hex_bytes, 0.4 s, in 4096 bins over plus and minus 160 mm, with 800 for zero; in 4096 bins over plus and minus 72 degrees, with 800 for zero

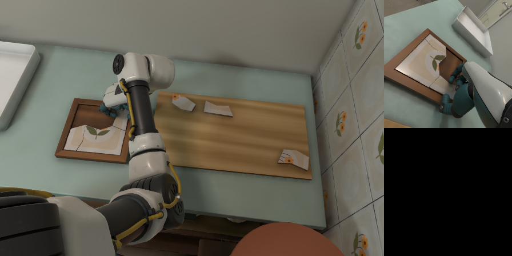R -163 759 496, 1 100 2, -99 0 13, 16, tips 17 25 107, 18 68 108, 6 45 63, -10 43 56, -22 42 51. Base. Camera 779, 4 85 52, 100 -4 0

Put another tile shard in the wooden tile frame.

7F17FE80C7F880A801FC68017D78127F3832817800800800800800800800800800800800800
